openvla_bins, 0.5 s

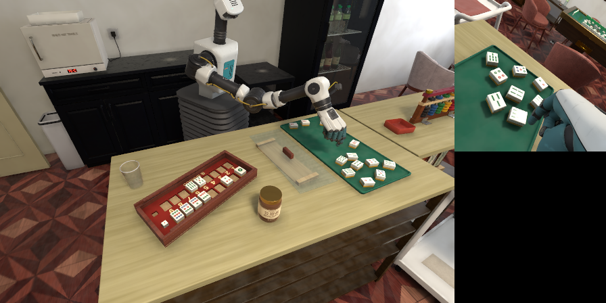R 425 -48 917, 13 74 66, 48 54 -69, 27, tips 15 18 124, 15 76 126, 7 43 74, -10 40 66, -21 40 59. Base. Camera 611, -3 -80 -60

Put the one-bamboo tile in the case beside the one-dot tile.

166 120 146 134 132 122 72 128 128 128 128 128 128 128 128 128 128 128 128 128 128 128 128 128 128
